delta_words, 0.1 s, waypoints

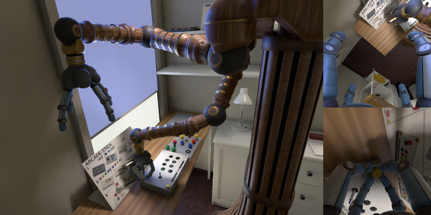R -169 805 864, 0 100 0, -4 0 100, 33, tips 0 -28 178, 26 -1 178, 2 25 178, -26 1 178. L -290 273 635, 0 100 0, 47 0 88, 195, tips 0 110 179, 110 0 179, 0 -110 179, -110 0 179. Base. Camera 1722, -3 39 92, 100 7 0

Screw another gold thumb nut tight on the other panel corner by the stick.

R up 1 tipaway 0 open 2t500500500i502501501m499502501r499498501 L near 1 tipaway 0 B500500500
